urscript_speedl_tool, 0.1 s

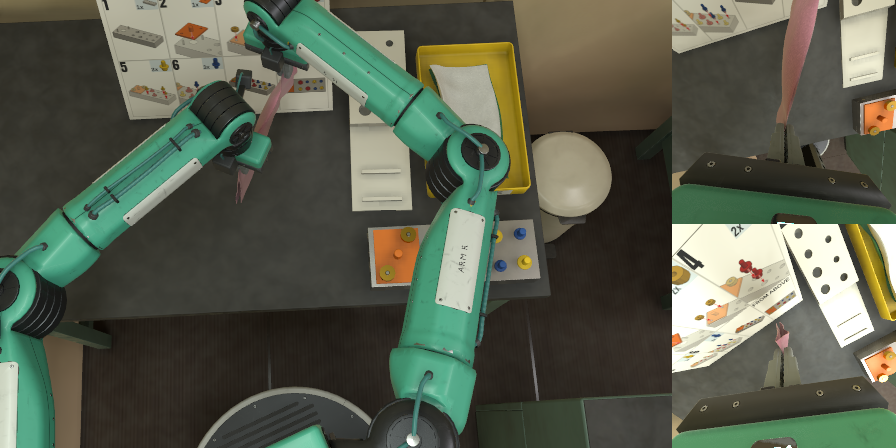R -88 1138 585, 0 100 0, 93 0 -37, 2. L -157 1137 407, 0 100 -1, 93 -1 -37, 2. Base. Camera 2221, 0 97 26, 100 0 0

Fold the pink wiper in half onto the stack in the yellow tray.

speedl(in_tool([-0.001, 0.007, -0.003, 0.00, 0.00, 0.00]), a=5) # right
rq_move(253) # right
speedl(in_tool([-0.001, 0.007, -0.002, 0.00, 0.00, 0.00]), a=5) # left
rq_move(255) # left
set_base([-0.087, -0.142, -0.45])
